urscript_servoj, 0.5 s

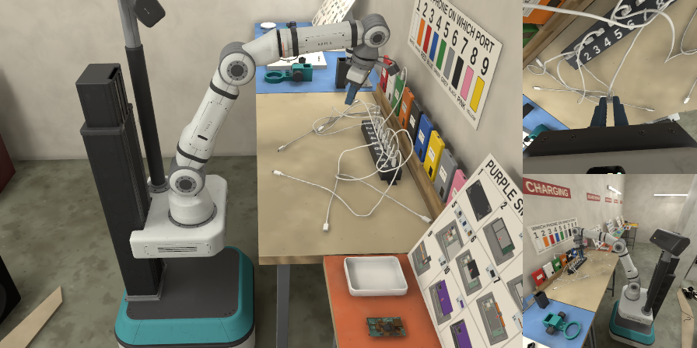R joints -1 20 63 11 105 30, 564 49 153, -15 18 -97, -47 -88 -9, 11. Torso joints 208. Base. Camera 280 -1175 772, 1 81 -59, 100 -2 -1
servoj([-0.0158, 0.3546, 1.1010, 0.1917, 1.8333, 0.5315])
rq_move(230)
set_torso([0.208])
set_base([0.000, 0.000, 0.0000])

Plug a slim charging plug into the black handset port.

servoj([-0.0261, 0.2199, 1.1511, 0.0109, 1.4248, 0.2544])
rq_move(255)
